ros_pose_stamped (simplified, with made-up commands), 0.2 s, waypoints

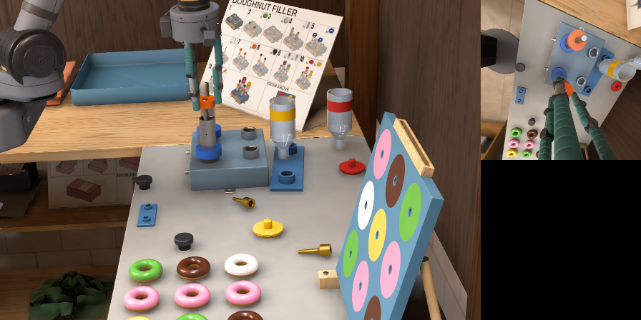R 497 104 193, 3 5 -100, 49 87 5, 44. Camera 553 -1496 764, 1 91 -41, 100 -3 -4
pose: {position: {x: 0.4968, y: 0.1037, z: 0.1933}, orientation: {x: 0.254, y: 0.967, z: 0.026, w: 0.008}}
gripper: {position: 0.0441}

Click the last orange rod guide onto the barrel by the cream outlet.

pose: {position: {x: 0.4972, y: 0.1038, z: 0.1664}, orientation: {x: 0.254, y: 0.967, z: 0.024, w: 0.007}}
gripper: {position: 0.0322}
